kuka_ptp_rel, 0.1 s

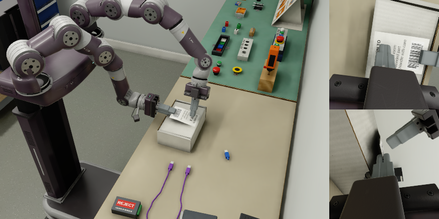R joints -54 70 54 46 55 -80 -97, 488 95 96, 100 1 -8, 8 -2 100, 0. L joints 1 70 4 65 -144 -47 63, 576 98 114, -1 -43 -90, -100 1 0, 0. Torso joints 862. Base. Camera 847 -911 1059, -27 70 -66, 93 36 0

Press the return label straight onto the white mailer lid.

R: PTP_REL {A1 0.01, A2 -0.05, A3 0.07, A4 0.06, A5 -0.02, A6 -0.05, A7 0.07}
R: GRIP(0.0)
L: PTP_REL {A1 -0.10, A2 0.01, A3 0.01, A4 -0.03, A5 0.02, A6 0.04, A7 0.07}
L: GRIP(0.5)
